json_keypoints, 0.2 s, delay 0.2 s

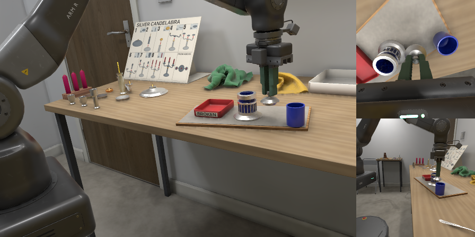R 686 -107 94, 0 0 -100, 0 -100 0, 13. Camera 43 -662 335, 50 80 -33, 81 -57 -12
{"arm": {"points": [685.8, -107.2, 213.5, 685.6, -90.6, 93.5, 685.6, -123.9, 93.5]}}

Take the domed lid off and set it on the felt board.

{"arm": {"points": [686.3, -111.1, 176.3, 686.4, -96.6, 56.3, 686.4, -126.3, 56.4]}}
